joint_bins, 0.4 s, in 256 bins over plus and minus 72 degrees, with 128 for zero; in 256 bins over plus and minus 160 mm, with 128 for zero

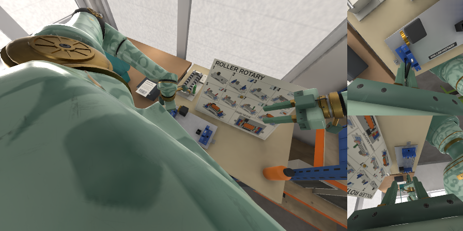R joints 64 18 -59 78 -117 107 78, 447 -2 288, -33 57 -75, -87 -50 0, 41. L joints 63 72 -107 123 -145 71 16, 264 327 90, -1 0 -100, -45 -89 0, 4. Torso joints 494. Base. Head 50 62. Camera 67 50 663, 30 36 -88, 77 -64 0

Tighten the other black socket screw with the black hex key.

128 128 128 128 128 128 128 94 115 129 142 128 127 131 211 0 128 128 128 128 128 128
